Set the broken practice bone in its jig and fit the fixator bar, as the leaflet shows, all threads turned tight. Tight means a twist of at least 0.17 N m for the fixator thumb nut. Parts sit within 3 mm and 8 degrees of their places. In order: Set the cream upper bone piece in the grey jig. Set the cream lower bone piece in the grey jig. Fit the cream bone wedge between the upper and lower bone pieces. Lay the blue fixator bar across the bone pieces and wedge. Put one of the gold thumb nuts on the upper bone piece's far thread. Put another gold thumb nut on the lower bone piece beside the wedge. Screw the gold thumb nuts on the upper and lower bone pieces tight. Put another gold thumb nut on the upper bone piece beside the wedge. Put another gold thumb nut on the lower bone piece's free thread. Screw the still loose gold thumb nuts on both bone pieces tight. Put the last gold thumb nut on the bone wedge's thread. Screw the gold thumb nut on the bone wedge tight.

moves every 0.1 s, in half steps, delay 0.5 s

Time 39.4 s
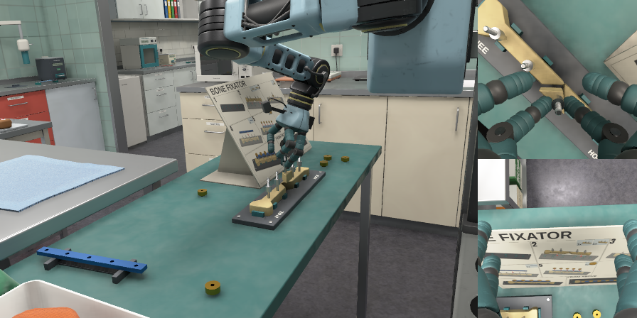C517 R508509558451582529550500586112t519434631i519566631m481566631r481434631e606475568 L523570487464593490472500596036t519526610i519474610m481489630r481513630e496493438

hold
hold
hold
Lm500496499r500504499
Lm500491499r500509499
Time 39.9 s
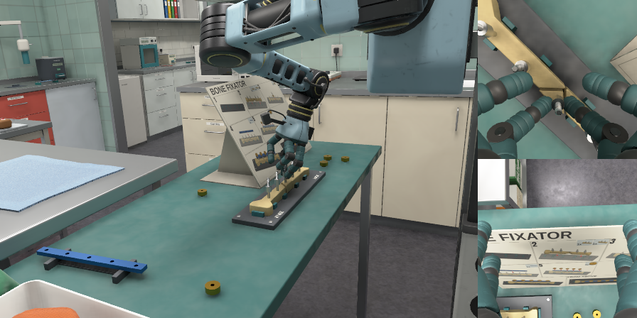C517 R508509558451582529550500586112t519434631i519566631m481566631r481434631e606475568 L523576487465593491472499596036t519526610i519474610m481489630r481513630e497496437

L501500497m500492498r500508498
Lm500491499r500510499
Lm500487501r500511501
Lm500490502r500508502
Lm500494502
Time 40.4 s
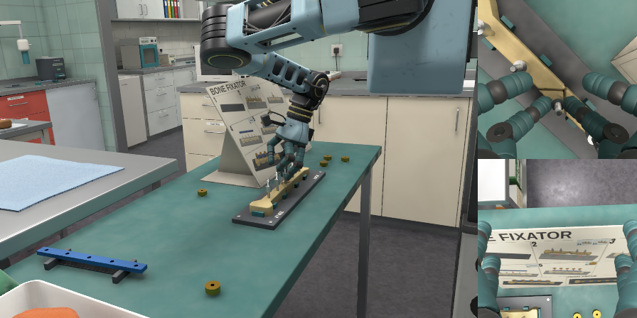C517 R508509558451582529550500586112t519434631i519566631m481566631r481434631e606475568 L523577487465593491472499596036t519526610i519474610m481487630r481514630e497497437

hold
hold
L493468493501500502500
L479438487499502503500
L442430471499510506500
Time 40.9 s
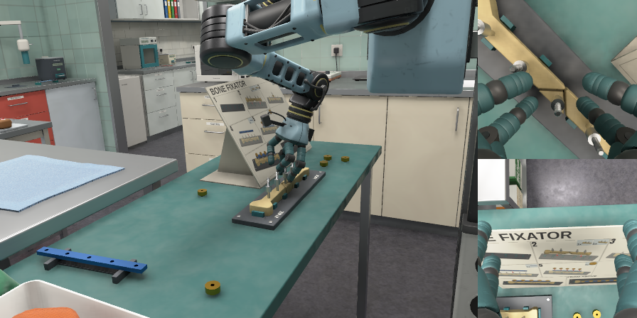C517 R508509558451582529550500586112t519434631i519566631m481566631r481434631e606475568 L523577487465593491472499596036t519526610i519474610m481472630r481528630e497497438

L406446457497516507500
L377472443497520509500
L364488437497522509500
L361496437498522511500
L361498437498522511500
L363498436498522511500
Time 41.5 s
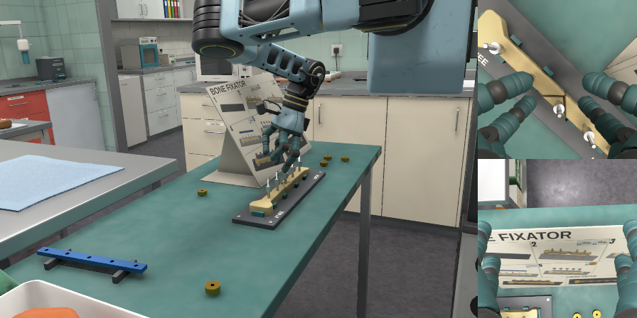C517 R508509558451582529550500586112t519434631i519566631m481566631r481434631e606475568 L518569485463593492475498597036t519526610i519474610m481471631r481529631e494492435

L363498436498524511500
L365500432499524513500e490472399
L367502428501524512500
L374508416501522512500
L382514406501522512500e511514380
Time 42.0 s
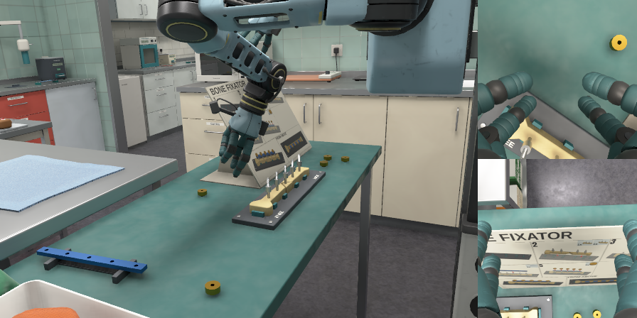C517 R508509558451582529550500586112t519434631i519566631m481566631r481434631e606475568 L489566473456590497491499600036t519526610i519474610m481471631r481529631e484484414

L393520394501522512500e520534368
L403524384501524512500e535542366
L410528377501522512500e544538372
L414528375502522513500e550532387
L415528377503522512500e552528402
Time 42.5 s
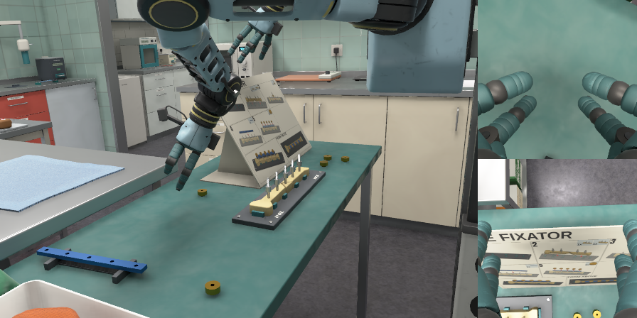C517 R508509558451582529550500586112t519434631i519566631m481566631r481434631e606475568 L461567458450586504508499600036t519526610i519474610m481471631r481529631e482479393

L415526381502522511500
L425526392502520511500
L436520408501516509500e529514461
L459512439502510506500
L479504468
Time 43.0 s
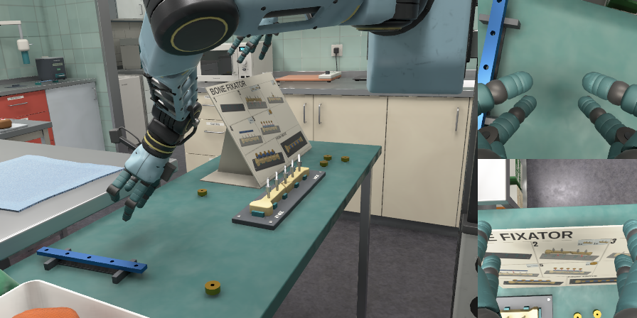C517 R508509558451582529550500586112t519434631i519566631m481566631r481434631e606475568 L441573435445582514524500597036t519526610i519474610m481471631r481529631e489486366

hold
hold
hold
hold
hold
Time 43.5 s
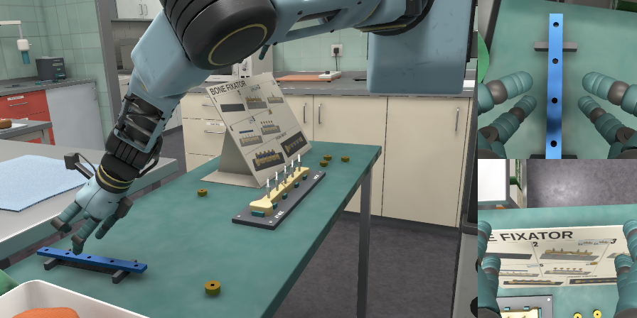C517 R508509557451582529550500586112t519434631i519566631m481566631r481434631e606475568 L427577415443579522536500593036t519526610i519474610m481471631r481529631e497490354

L505498504
hold
hold
hold
L503500501
hold
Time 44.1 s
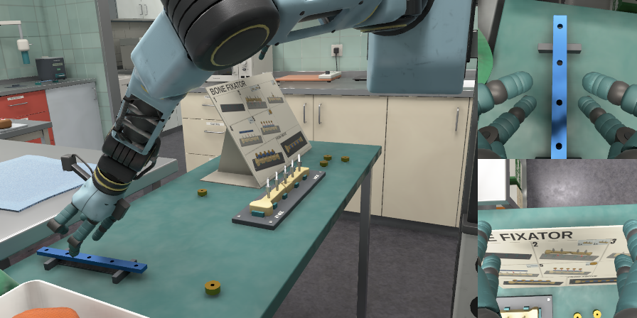C517 R508509558451582529550500586112t519434631i519566631m481566631r481434631e606475568 L427577415442579522536500593036t519526610i519474610m481471631r481529631e497490353

hold
L502514499
L500530500500502500500
L500540500
L500538500
L503530501
L503520501
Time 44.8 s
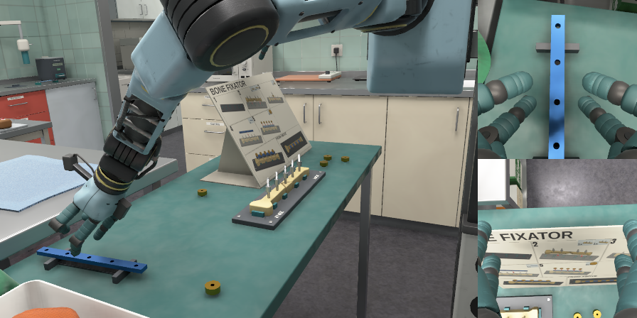C517 R508509558451582529550500586112t519434631i519566631m481566631r481434631e606475568 L427577416442579522536500593036t519526610i519474610m481471631r481529631e497490354

L503510501
hold
hold
hold
Lm500507500r500492500
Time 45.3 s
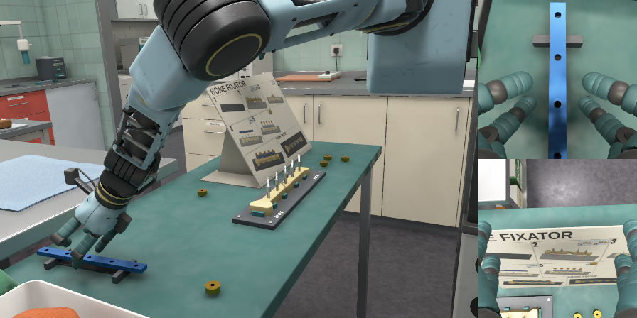C517 R508509558451582529550500586112t519434631i519566631m481566631r481434631e606475568 L427584416443579523537500593036t519526610i519474610m481471631r481529631e495493356

Lm500512500r500488500
L502498499m500515498r500485498
Lm500515497r500485497
Lm500515496r500485496
Lm500515496r500486496
Lm500515495r500485495
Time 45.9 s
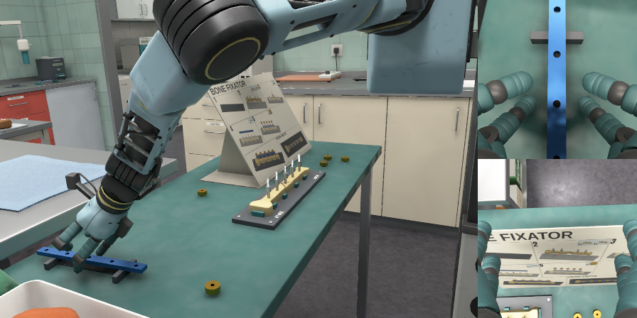C517 R508509558451582529550500586112t519434631i519566631m481566631r481434631e606475568 L427586416443579523537500593036t519526610i519474610m481472631r481527631e495493357

hold
hold
L503468501m500515494
L503436501
L511396505500504500500
L524378515500510500500
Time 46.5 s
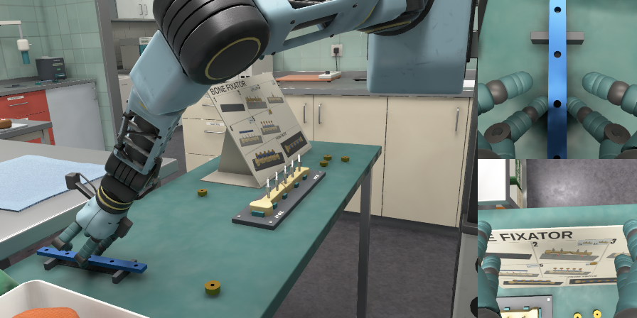C517 R508509558451582529550500586112t519434631i519566631m481566631r481434631e606475568 L427586416443579523537500593036t519526610i519474610m481486631r481515630e495493357

L556392537500526500500
L586422560500542500500
L610460578500554500500
L620484588500558500500
L623498591500560500500e497496499
L626504591500562500500e488496511
